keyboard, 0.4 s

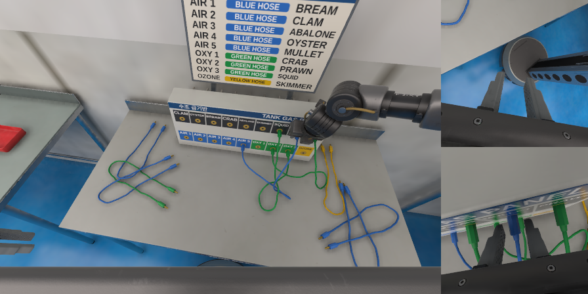R 295 597 478, 4 89 45, 99 4 -17, 30. L -491 554 99, 54 84 9, 59 -30 -75, 30. Base. Head 0 54. Camera 791, 0 81 58, 100 0 0

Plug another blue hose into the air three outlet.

R> d1 r31 s23 i1 q8 j1
